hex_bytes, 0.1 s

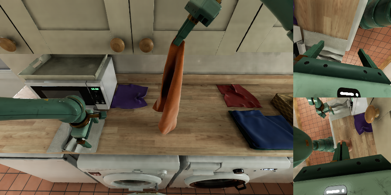R 98 151 398, -49 87 0, 1 1 100, 3. L -253 522 277, 0 99 11, -1 11 -99, 108. Base. Head 0 46. Camera 1607, 0 72 70, 100 0 0

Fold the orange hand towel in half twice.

800800800800800800FE380080080080080080003F800800800800800
